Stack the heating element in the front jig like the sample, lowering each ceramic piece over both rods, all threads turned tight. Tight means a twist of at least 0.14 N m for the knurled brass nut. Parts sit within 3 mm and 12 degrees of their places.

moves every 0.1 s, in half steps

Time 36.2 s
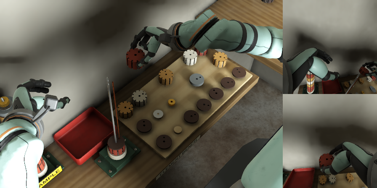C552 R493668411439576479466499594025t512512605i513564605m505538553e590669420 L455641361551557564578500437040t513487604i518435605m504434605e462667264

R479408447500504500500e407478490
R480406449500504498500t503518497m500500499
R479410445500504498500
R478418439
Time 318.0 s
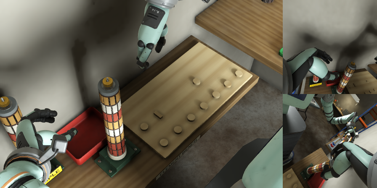C552 R502641384499600500449500414022t513515590i514564591m505536562e576607436 L461639342551557564578500437040t513487604i518435605m504434605e468665246

hold
hold
hold
hold
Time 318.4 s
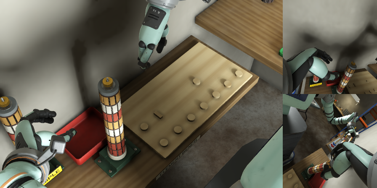C552 R502642383500600500449500414022t513515590i514564591m505536562e577607436 L461639342551557564578500437040t513487604i518435605m504434605e468665246

hold
hold
hold
hold
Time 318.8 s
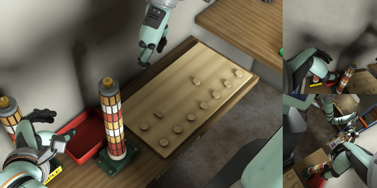C552 R502642383500600500449500414022t513515590i514564591m505536562e577607436 L461639342551557564578500437040t513487604i518435605m504434605e468665246

hold
hold
hold
hold
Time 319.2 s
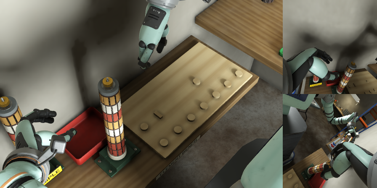C552 R502642383500600500449500414022t513515590i514564591m505536562e577607436 L461639342551557564578500437040t513487604i518435605m504434605e468665246

done
